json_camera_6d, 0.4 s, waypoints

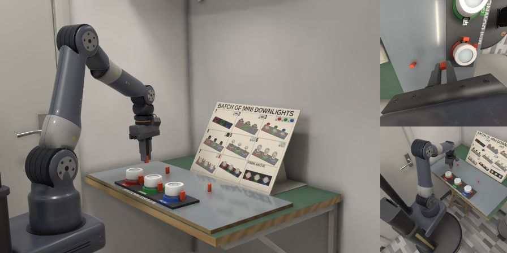R -158 110 1589, 4 99 16, -60 15 -79, 14. Base. Camera 453, -3 -99 -16
{"arm": {"position": [-0.158, 0.110, 1.589], "rotation": [0.801, 0.067, -0.595, -0.598, 0.149, -0.788], "gripper": 0.014}, "base": [0.000, 0.000, 0.000]}

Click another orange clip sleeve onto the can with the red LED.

{"arm": {"position": [-0.220, 0.121, 1.576], "rotation": [0.607, 0.107, -0.787, -0.794, 0.113, -0.597], "gripper": 0.000}, "base": [0.000, 0.000, 0.000]}
